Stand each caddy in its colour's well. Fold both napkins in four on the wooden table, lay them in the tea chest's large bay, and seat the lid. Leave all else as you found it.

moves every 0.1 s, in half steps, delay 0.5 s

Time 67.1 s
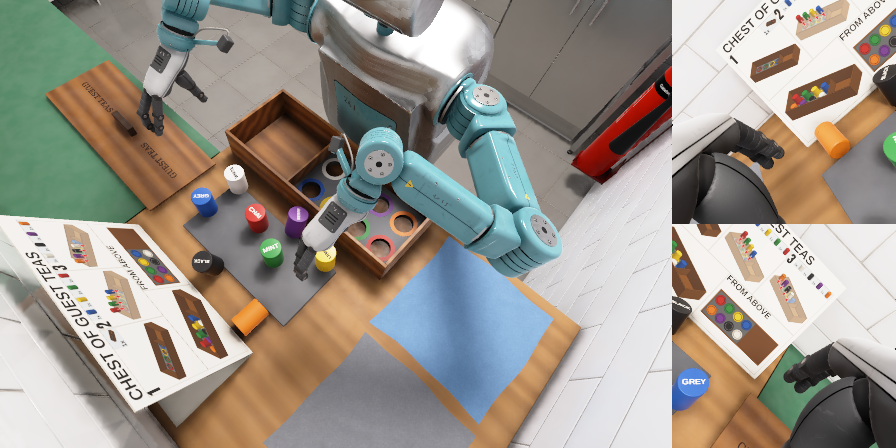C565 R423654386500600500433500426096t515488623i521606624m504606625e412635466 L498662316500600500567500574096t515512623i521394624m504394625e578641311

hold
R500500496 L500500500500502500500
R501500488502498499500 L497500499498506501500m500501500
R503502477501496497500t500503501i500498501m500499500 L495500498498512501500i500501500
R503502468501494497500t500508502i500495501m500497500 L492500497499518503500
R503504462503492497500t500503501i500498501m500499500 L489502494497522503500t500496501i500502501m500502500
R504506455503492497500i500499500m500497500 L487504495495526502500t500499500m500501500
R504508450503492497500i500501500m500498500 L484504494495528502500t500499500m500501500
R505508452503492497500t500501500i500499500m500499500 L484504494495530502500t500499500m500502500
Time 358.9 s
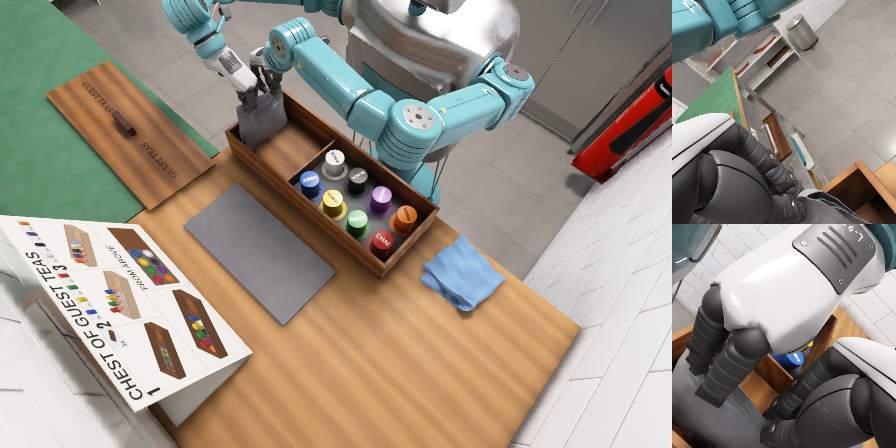C565 R452672410500600500577500436000t515539625i522550626m505548624e428650488 L464672423500600500577500436000t514461625i521449626m503451626e534631357

R515530485 L516530486
R520528480501500502500 L522530481501500502500
R524528474 L525528478
R524528474503500501500 L526528475501500502500
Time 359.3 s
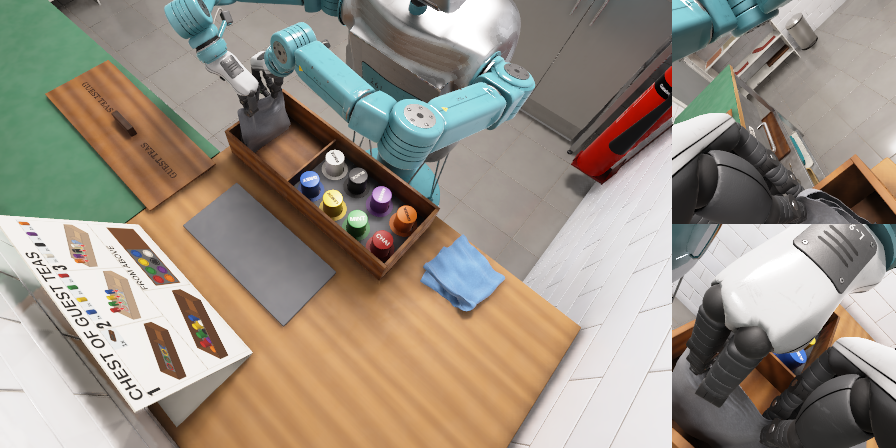C565 R453676409500600500577500436000t515539625i522550626m505548624e428651489 L465676423500600500577500436000t514461625i521449626m503451626e535632356

R523528477 L525528478
R521528478501500502500 L524528481503500501500
R521528478 L522528481e523510477
R521528478501500502500 L522530480
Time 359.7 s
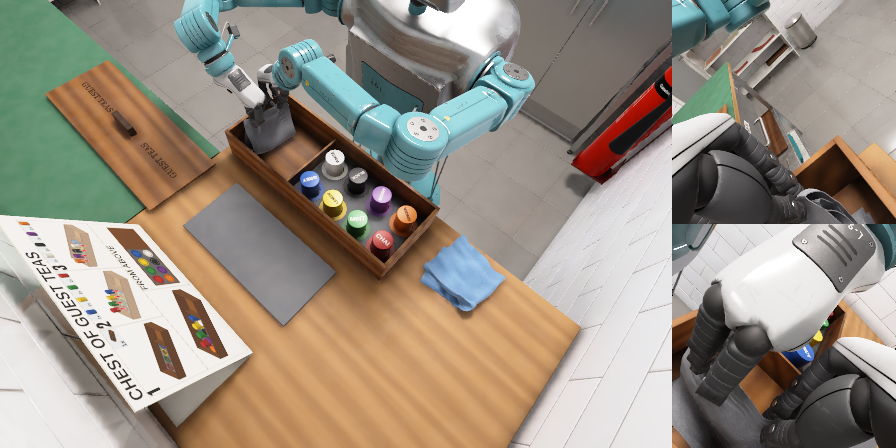C565 R457682405499600501577501436000t515539625i522550626m505548624e428654486 L469682419499600500577501436000t514461625i521449626m503451626e538635351

R521530478 L522530480
R522530480 L524530481
R522528480501500502500e502506479 L524528481501500502500
R521528478e503504477 L522528480
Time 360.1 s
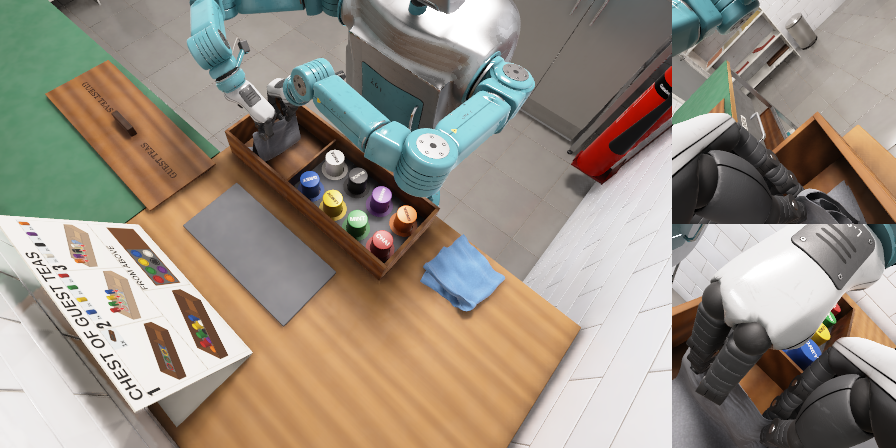C565 R462688401499600502577502436000t515539625i522550626m505548624e428656481 L474688415498600502577503436000t514461625i521449626m503451626e543638346

R523528477 L522528480
R521528478 L524528481502500499500
R522526480501500502500 L523528479
R518522481 L521524482501500502500
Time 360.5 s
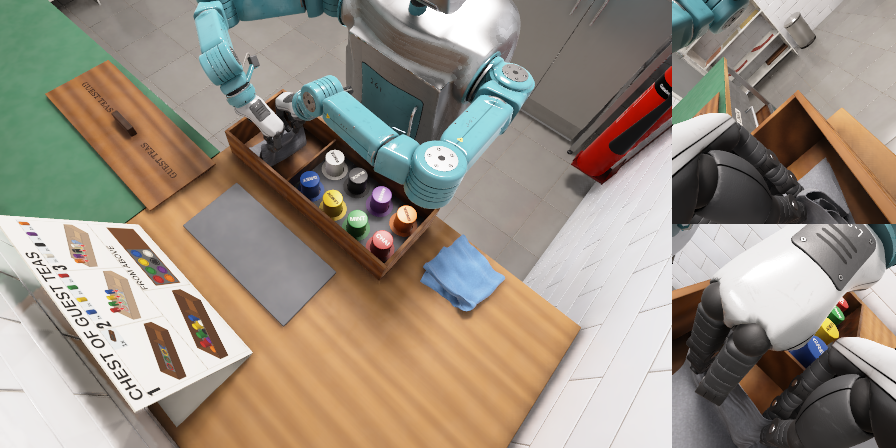C565 R466694397498600503577504436000t515539625i522550626m505548624e429658476 L478694410497600502577503436000t514461625i521449626m503451626e547641341

R515518485 L518518486501500502500
R510514489 L513514490
R508510492 L508510492
L505506496
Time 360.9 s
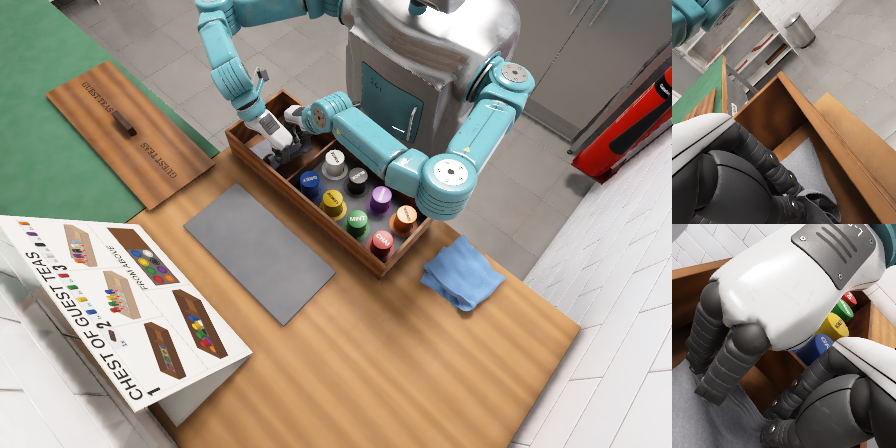C565 R471700392497600503577505436000t515539625i522550626m505548624e430660471 L483700406497600503577504436000t514461625i521449626m503451626e553645337

R499502498
hold
hold
Rt505541477
